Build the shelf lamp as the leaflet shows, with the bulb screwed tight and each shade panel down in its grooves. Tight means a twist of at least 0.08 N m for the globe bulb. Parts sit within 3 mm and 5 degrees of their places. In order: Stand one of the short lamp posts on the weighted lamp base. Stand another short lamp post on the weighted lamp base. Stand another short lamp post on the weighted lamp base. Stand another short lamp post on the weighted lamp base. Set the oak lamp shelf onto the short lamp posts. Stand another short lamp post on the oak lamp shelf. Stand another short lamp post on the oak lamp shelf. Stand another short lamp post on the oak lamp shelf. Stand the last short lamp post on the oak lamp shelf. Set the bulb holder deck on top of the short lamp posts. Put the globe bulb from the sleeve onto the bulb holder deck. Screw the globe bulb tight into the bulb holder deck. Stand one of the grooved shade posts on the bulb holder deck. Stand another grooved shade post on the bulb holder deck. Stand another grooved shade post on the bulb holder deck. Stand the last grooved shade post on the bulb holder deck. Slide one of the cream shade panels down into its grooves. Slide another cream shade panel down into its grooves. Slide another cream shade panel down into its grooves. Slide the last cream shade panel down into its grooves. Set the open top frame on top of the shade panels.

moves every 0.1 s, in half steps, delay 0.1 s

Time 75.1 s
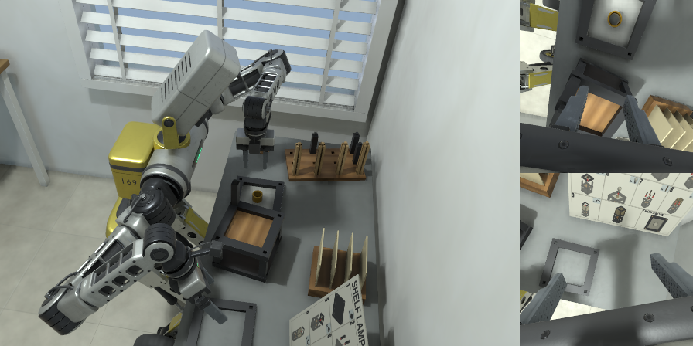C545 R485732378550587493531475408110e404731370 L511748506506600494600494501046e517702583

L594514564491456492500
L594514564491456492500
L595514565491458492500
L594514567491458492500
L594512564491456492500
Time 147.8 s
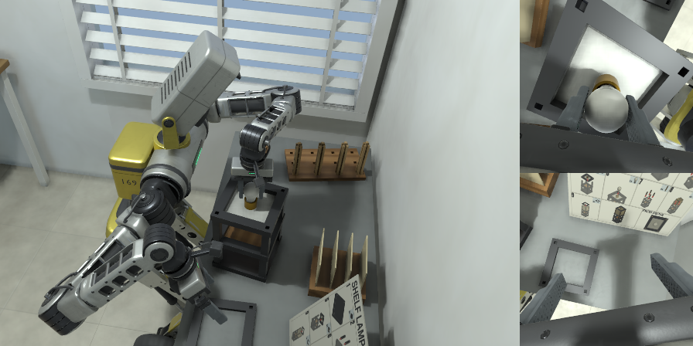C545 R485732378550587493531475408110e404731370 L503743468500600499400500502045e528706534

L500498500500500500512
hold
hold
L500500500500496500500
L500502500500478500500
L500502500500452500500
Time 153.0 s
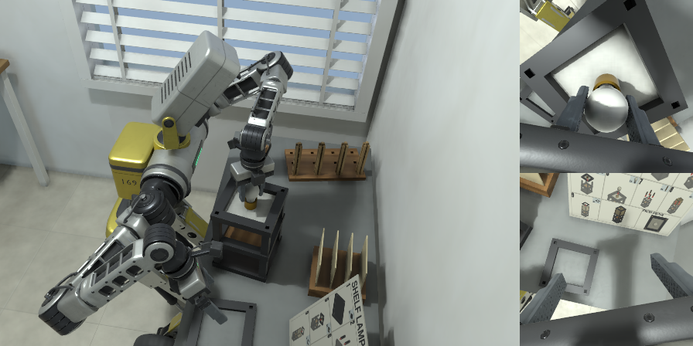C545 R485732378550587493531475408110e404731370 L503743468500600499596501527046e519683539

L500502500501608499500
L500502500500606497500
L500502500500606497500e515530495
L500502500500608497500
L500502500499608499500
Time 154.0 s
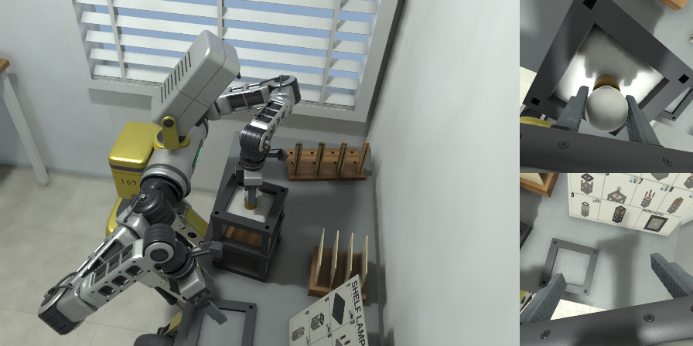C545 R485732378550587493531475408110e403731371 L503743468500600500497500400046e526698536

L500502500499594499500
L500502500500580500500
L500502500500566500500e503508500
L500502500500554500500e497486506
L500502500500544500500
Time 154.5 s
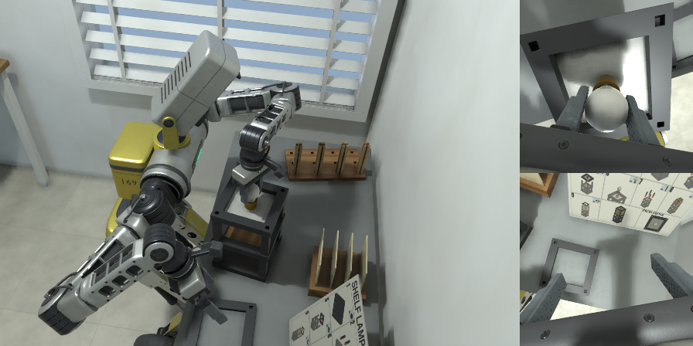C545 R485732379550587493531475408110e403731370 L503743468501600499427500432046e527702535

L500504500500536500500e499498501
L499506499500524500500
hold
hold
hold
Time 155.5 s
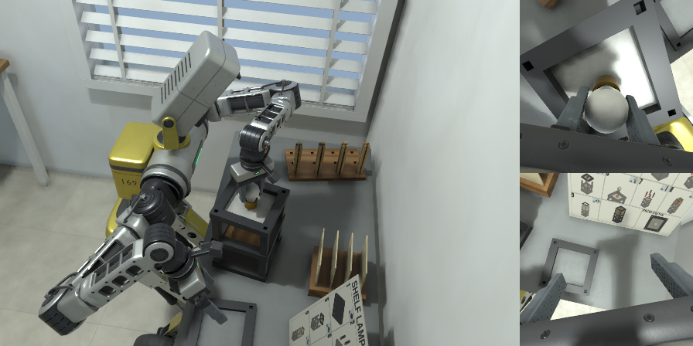C545 R485732379550587493531475408110e404731370 L503744468500600499413500451045e527702535

L500502500500502500517
hold
hold
hold
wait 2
L500482500
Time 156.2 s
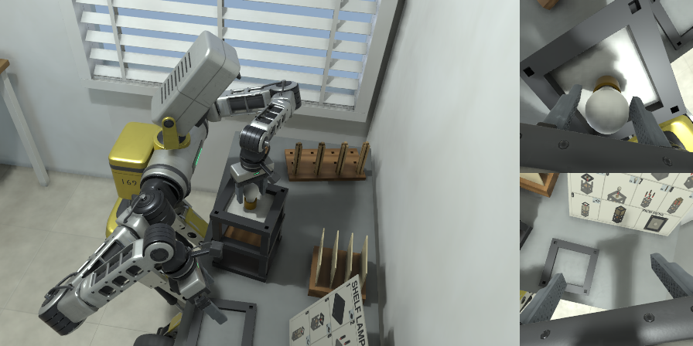C545 R485732378550587493531475408110e404731370 L503744468500600499412500452062e527702535

L499460501
L499442501e483450506
L502436504499496501500e479440513
L514438529499474504500e487456540
L527448559497450509503e495476569
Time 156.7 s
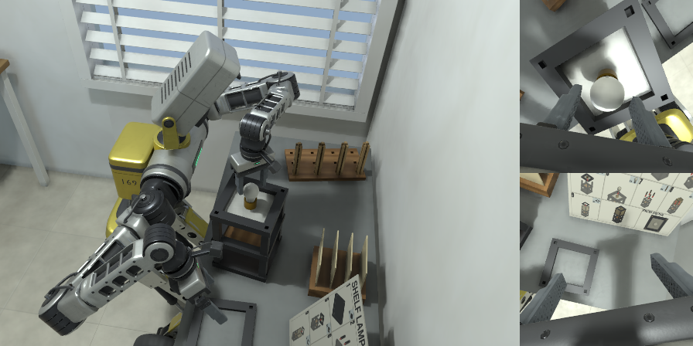C545 R485732378550587493531475408110e404731370 L503733468500600499413500451062e524694536

L537458577497436511500
L539466581497430511493
L538478580497430511500
L539492578497430511500e484508595
L539510578497432511500e479514595
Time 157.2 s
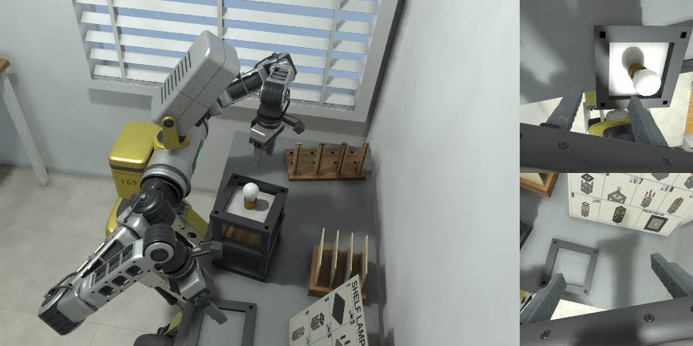C545 R485732378550587493531475408110e403731370 L512722489492599493459490409058e521692564

L539526578499432510496
L539540578500432511500
L540550577497430511497
L540556577497430511500
L542558578499432510500e453538582
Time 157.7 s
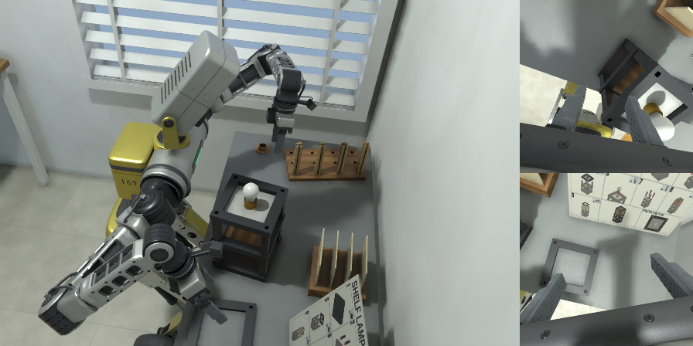C545 R485732378550587493531475408110e404731370 L522730508489598485517487402051e515699584

L542558578499432510500
L540558577499432510497
L542558578497432511507
L542558578497432511500
L542556578497430509500
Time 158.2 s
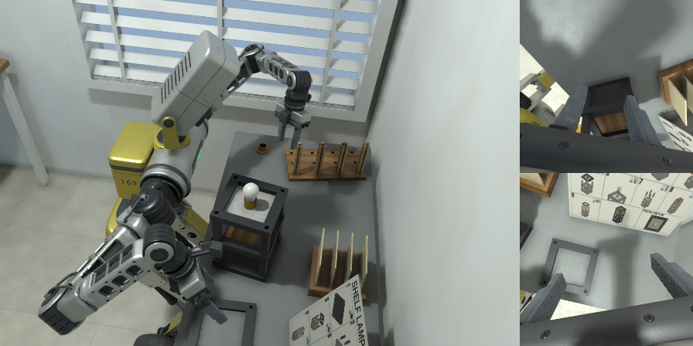C545 R485732378550587493531475408110e403731370 L533747531492597475577490437048e499713605

L542556578499430510500
L543554579499432510500
L542552575497436509503
L533542561499448507500
L522530543500462506495
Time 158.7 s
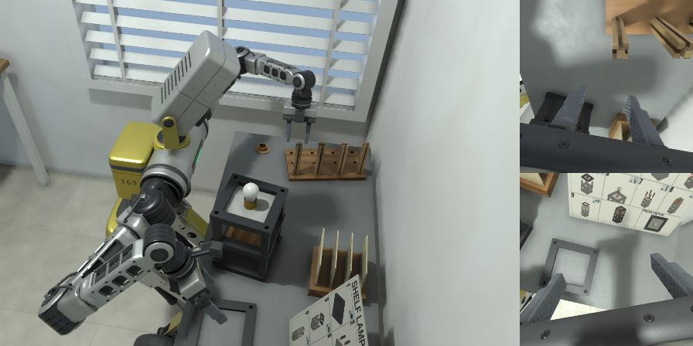C545 R485732378550587493531475408110e403731370 L543760550499596470599497489051e488719612

L512514522500480503500
hold
hold
hold
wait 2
L501514499
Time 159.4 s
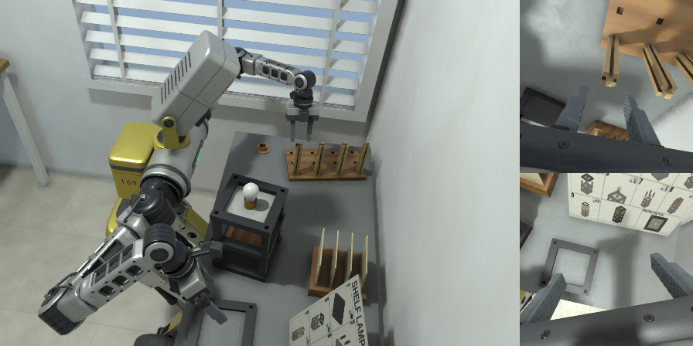C545 R485732378550587493531475408110e403731370 L546764556502595470600500506046e486720613

L503530500
L501546501
L499554501
L499556501
L500554500e501502499
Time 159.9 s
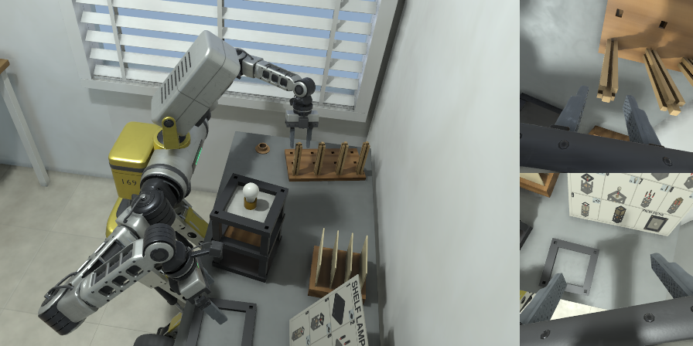C545 R485732378550587493531475408110e403731370 L546775556502595470600500506046e486722613

Re500500500 L500546500
L500534500
L500520500
hold
hold
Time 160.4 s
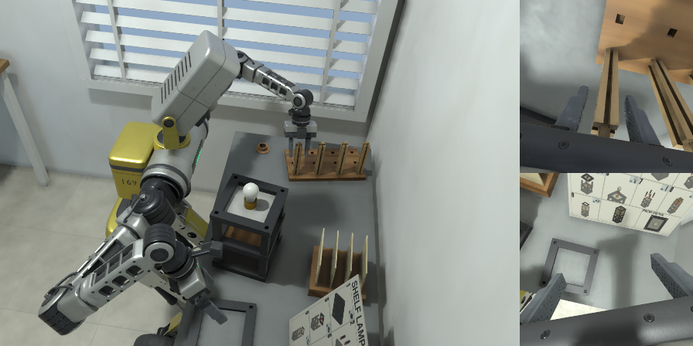C545 R485732378550587493531475408110e404731370 L546784556502595470600500506046e486724613

L500498500500498500460
L500498500500498500460
L500500500500500500460
hold
L500500500
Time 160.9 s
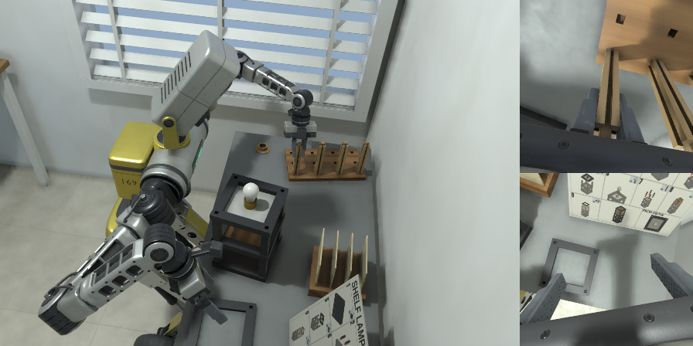C545 R485732378550587493531475408110e403731370 L546784556502595470600500507021e486723613

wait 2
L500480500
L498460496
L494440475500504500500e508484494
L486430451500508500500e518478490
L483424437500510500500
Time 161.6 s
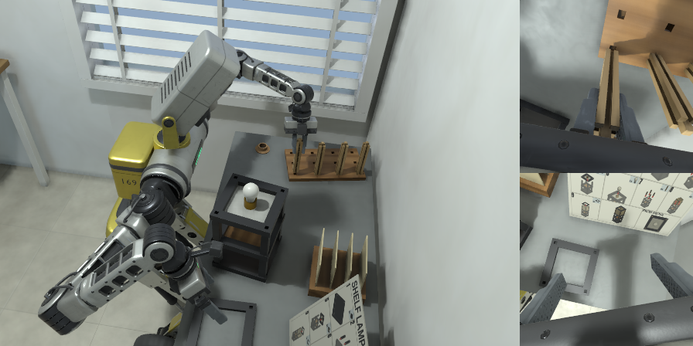C545 R485732379550587493531475408110e403731371 L545774553502595470600500505021e488720612

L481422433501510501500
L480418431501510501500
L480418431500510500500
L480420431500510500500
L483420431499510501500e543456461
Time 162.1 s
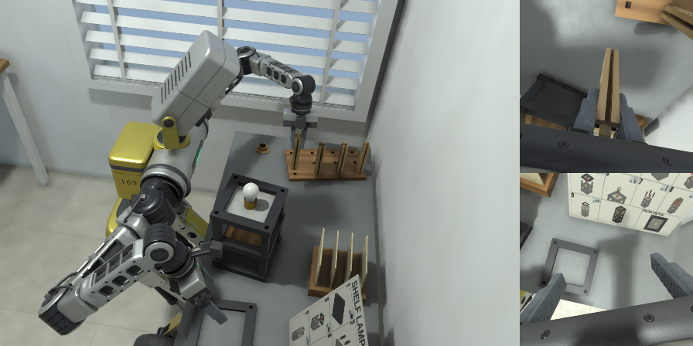C545 R485732378550587493531475408110e404731370 L540753535499596471600500496021e499713605

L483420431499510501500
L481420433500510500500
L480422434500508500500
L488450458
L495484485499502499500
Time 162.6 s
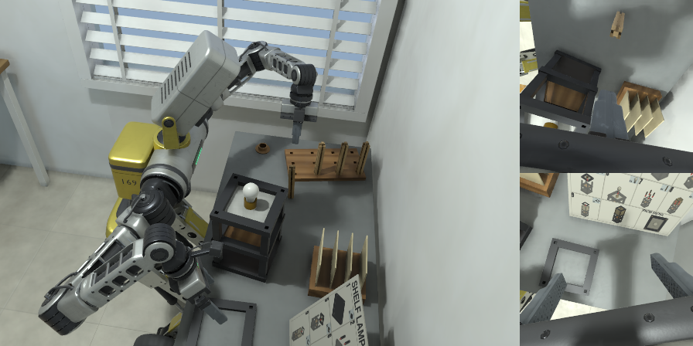C545 R485732378550587493531475408110e404731370 L536732517496596472599500488000e508702594

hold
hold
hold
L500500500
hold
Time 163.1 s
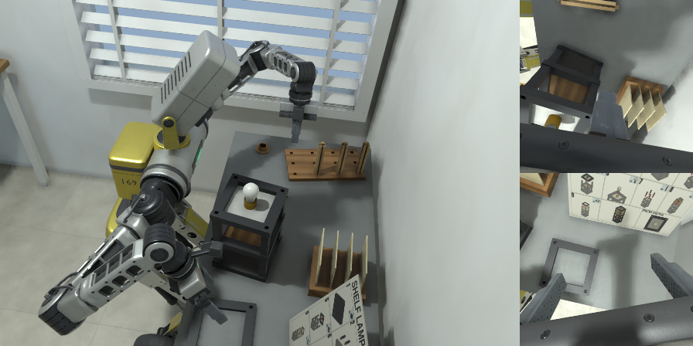C545 R485732378550587493531475408110e404731370 L536731516497596471599500487000e508702594

hold
hold
L494518503497512503507
L487540507493528507511
L482566513489544514500
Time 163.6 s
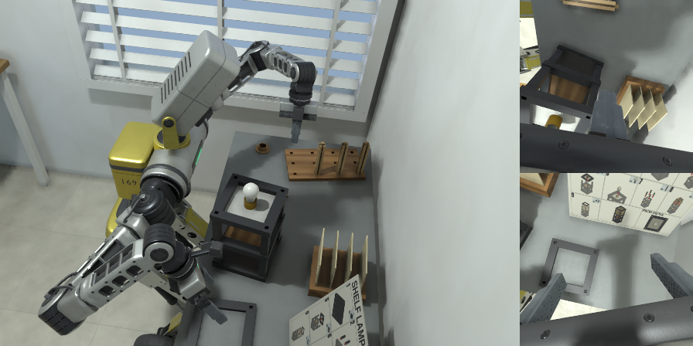C545 R485732378550587493531475408110e404731370 L535733516495595471599500484004e508703594

L476584519486558517508
L474594522485564519500
L471594522485566519508e504548504
L472594523485566519500e508544497
L474594525485566519508e515542487
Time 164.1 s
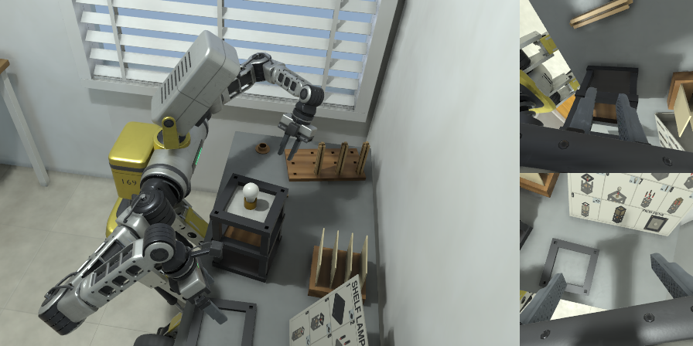C545 R485732379550587493531475408110e404731370 L529754521465588469577509437027e509717597

L474594528485566519500
L474592528483566517507
L474592528483566517500
L478588526486564517504
L482572522488552513500
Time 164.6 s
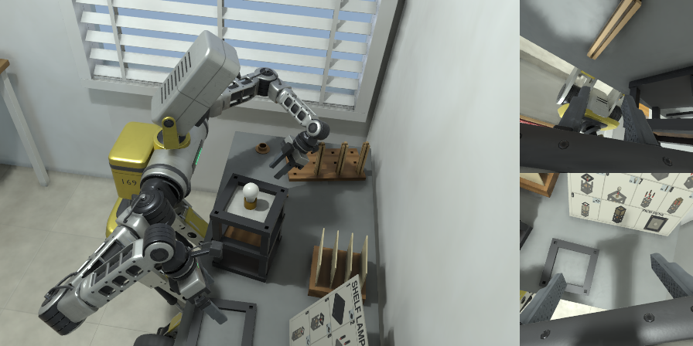C545 R485732379550587493531475408110e404731370 L522779528436576488526506404042e513730592

L488550516492536509500
L495526509496518504500
hold
hold
hold
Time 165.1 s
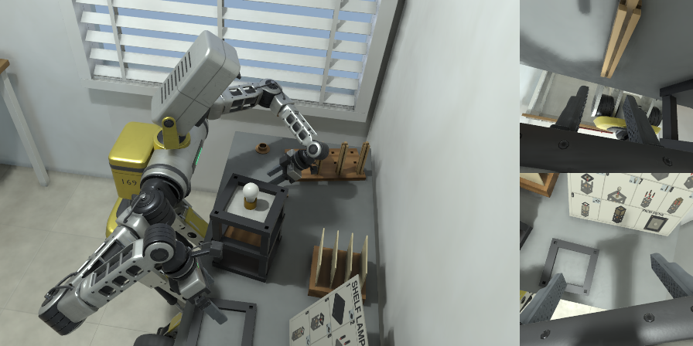C545 R485732378550587493531475408110e404731370 L519791532429570502497500400046e516736587

L500514500e503498497
L500532500
L500546500
L500554500
L500558500
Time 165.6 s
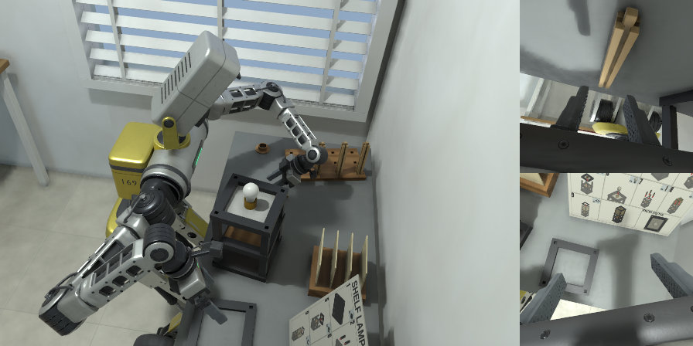C545 R485732378550587493531475408110e404731370 L519800532429570502497500400046e516739586

L500558497
L500548500
L500536500
L500518500
hold
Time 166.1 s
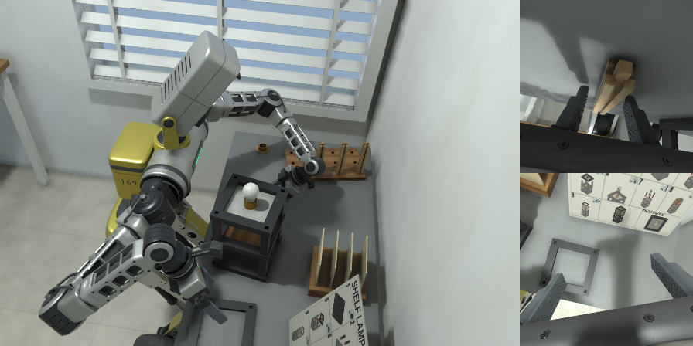C545 R485732378550587493531475408110e404731370 L519811531429570502497500400046e517744583

hold
L500500500499500499460
L500500500500500500460
L500500500500500500463
hold
hold
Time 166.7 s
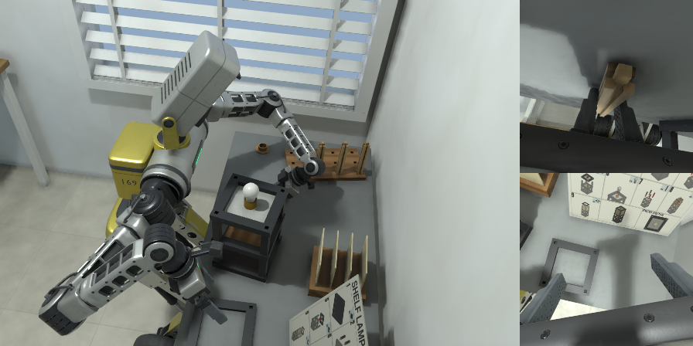C545 R485732378550587493531475408110e404731370 L519811531429571502497500400021e516744583

hold
L500480500
L500458497500500497500e502474510
L502436483498502484500
L503420470496504475500
L505410463495506468500
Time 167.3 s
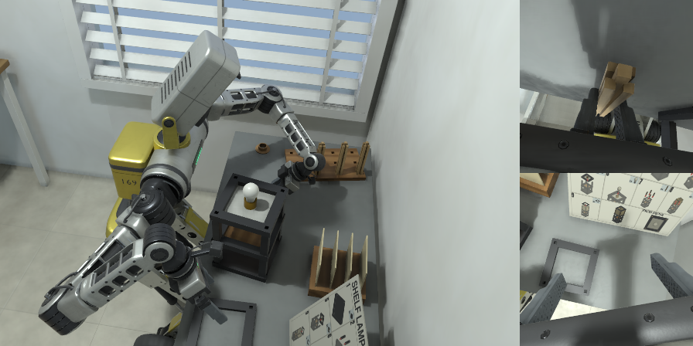C545 R485732378550587493531475408110e404731370 L519801529435576502496499400021e516737586

L506406459492506465500
L505404457492506465500e506446503
L505402457492506465500e510440493
L506402456492506465500
L506402456492504465500
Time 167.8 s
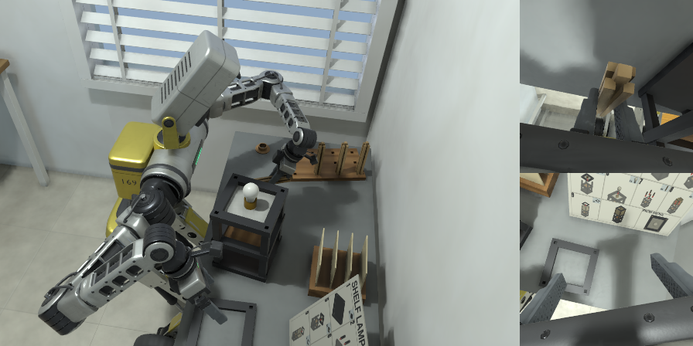C545 R485732378550587493531475408110e404731370 L521775518464593500490496401021e518723587

L506400459493504466500
L506400459495506465500
L506400456493506463500
L506400456493506463500e505432466
L507400457492506465500e499428463
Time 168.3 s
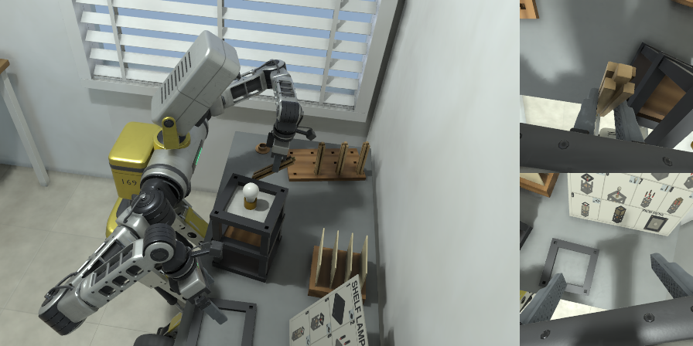C545 R485732378550587493531475408110e404731370 L522751508493600495484494401021e520711581

L506398456492506465500e496430463
L507398455492506462500e493432461
L509402450493506458500e489432456
L510428437490508447500
L509458426487510438500
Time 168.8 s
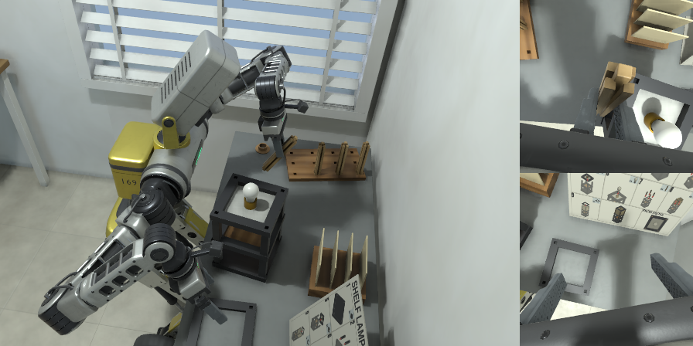C545 R485732379550587493531475408110e404731370 L525722494532594488476496403021e519689568

L509488426487510438500
L507512438489508448500
L505524463494506469500
L501526487497502489500
L500518500
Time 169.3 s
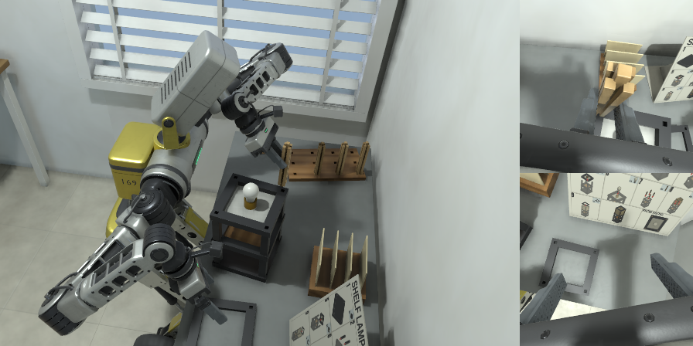C545 R485732378550587493531475408110e404731370 L527721480567571478469500405021e519685558

hold
hold
hold
L501502501
L501506501500502500500
L503510500
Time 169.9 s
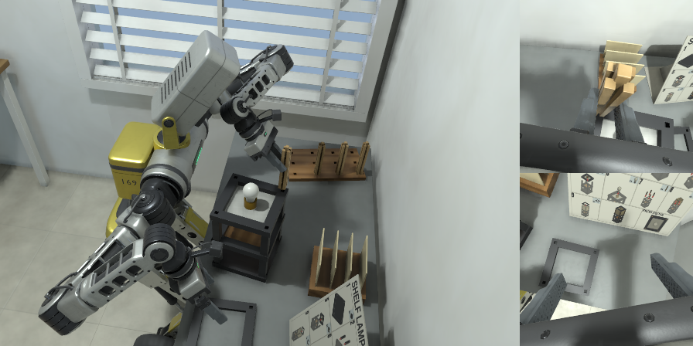C545 R485732378550587493531475408110e404731370 L527724480567571478469500405021e520686558

L500512500
L500510500
L500510500
L500510500
L500512500
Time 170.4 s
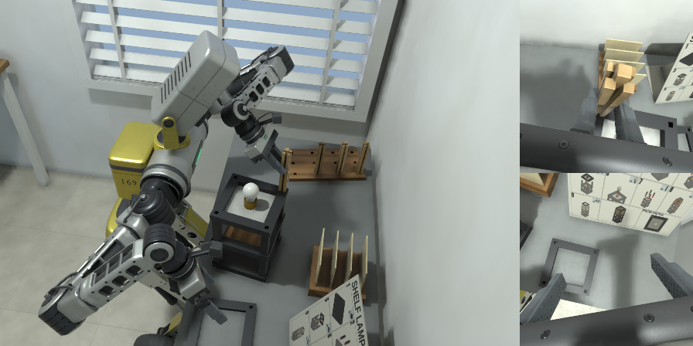C545 R485732378550587493531475408110e404731370 L527727480567571477468500405021e520687558

L500510500
hold
hold
L500500500
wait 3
L500500500500500500525
hold
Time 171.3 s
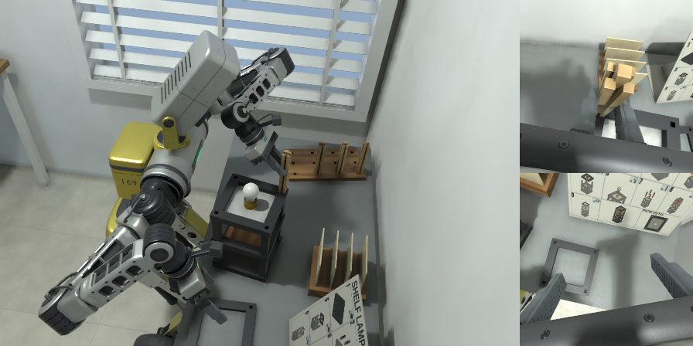C545 R485732378550587493531475408110e404731370 L527728480567571477468500405021e521688557

hold
hold
hold
hold
L500478500
L500454500
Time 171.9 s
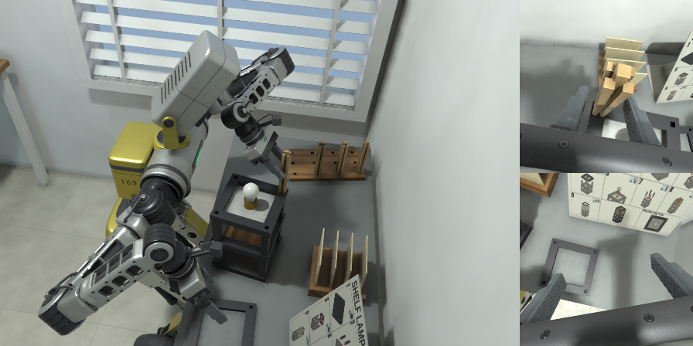C545 R485732378550587493531475408110e404731370 L527726480567571477468500405046e520687558

L500434500
L500432500
L500456500
hold
hold
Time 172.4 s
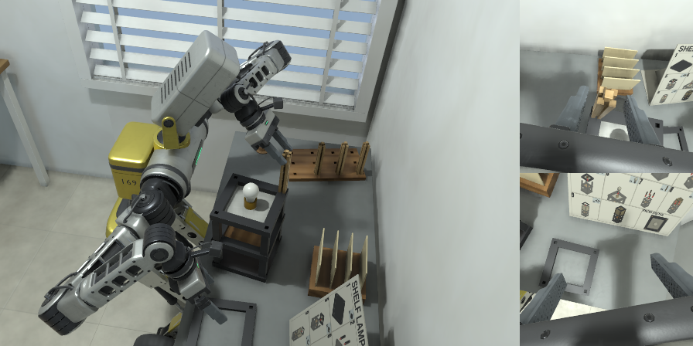C545 R485732378550587493531475408110e404731370 L527714480567571477468500405046e517683558

L500500500
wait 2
L511496497505500513500
L521490492511500529500
L527472492517498546500
L527458498517494555500e495484470
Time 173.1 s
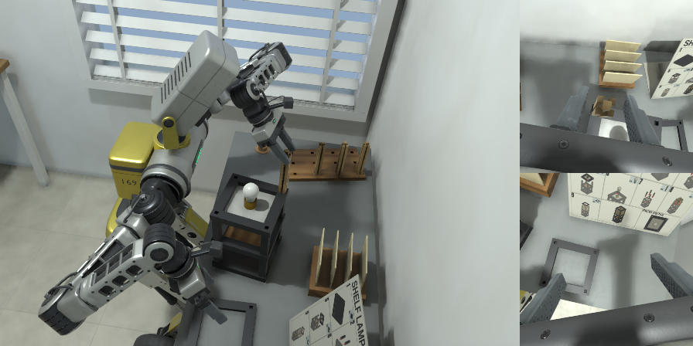C545 R485732379550587493531475408110e404731370 L531711479552584483469500405046e518683556

L527464518501474545500e484476493
L528480540487450529500e486486523
L530500556481436515500e494502544
L528518557479432510500e497512552
L528542557479432508500e499522557
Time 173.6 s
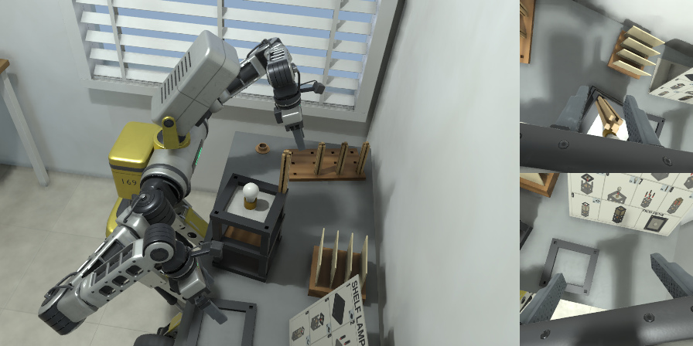C545 R485732378550587493531475408110e403731370 L538708489533594490512485402046e516682562

L527560559480432506500
L526576557480434506500
L527584556480434506500
L527588556480434506500
L526588557479434505500e492542555
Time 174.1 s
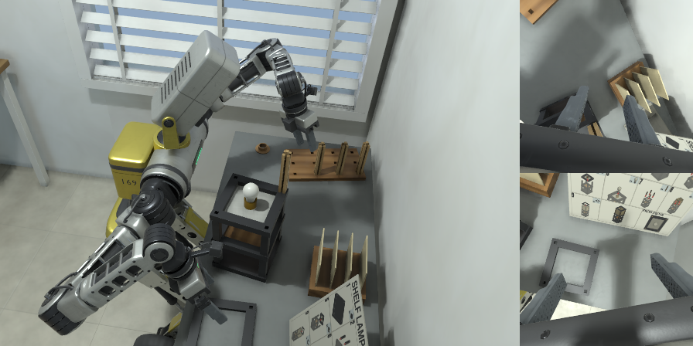C545 R485732378550587493531475408110e404731370 L545728504533594493567471431046e516692577

L526586557479432505500e489544553
L526582557480432506500e490550548
L527576556480432506500
L527568556480432503500
L526562557480432503500
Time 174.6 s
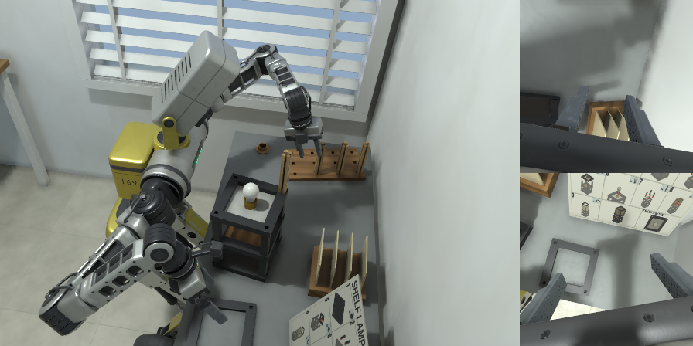C545 R485732378550587493531475408110e404731370 L551747518533594496593467484046e513702588

L526554557479434505500
L527546559480432503500
L527540559480432503500
L526532557480432503500
L527524556480432503500e478512523
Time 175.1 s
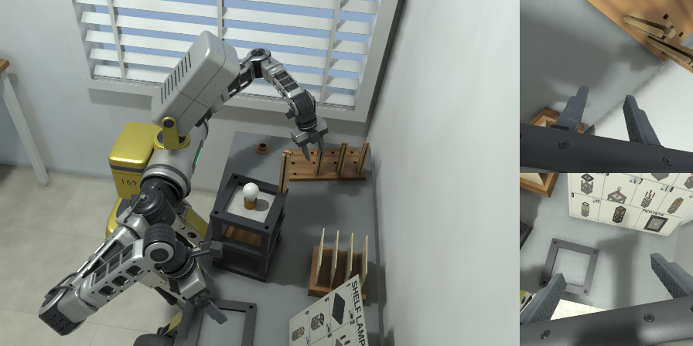C545 R485732378550587493531475408110e404731370 L558761535531595498581474553046e506713599

L527516556482432502500e479506519
L527510556480432501500
L526506557480432501500
L527502559482432502500
L527500556482434502500
